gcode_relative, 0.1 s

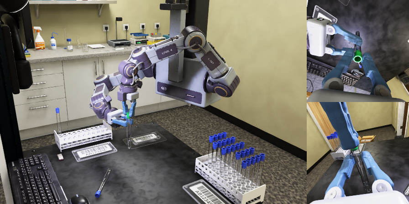R 394 -16 182, 4 100 -1, 100 -4 0, 14. L 394 -8 229, 0 0 -100, 0 100 0, 15. Base. Camera 1114 764 673, -70 -62 -35, -67 74 1

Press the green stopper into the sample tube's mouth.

T1 G91 G1 X0.0 Y0.0 Z0.0 A0.0 B0.0 C0.0 S0.0
T2 G91 G1 X0.1 Y-0.1 Z-2.8 A0.0 B0.0 C0.0 S0.0
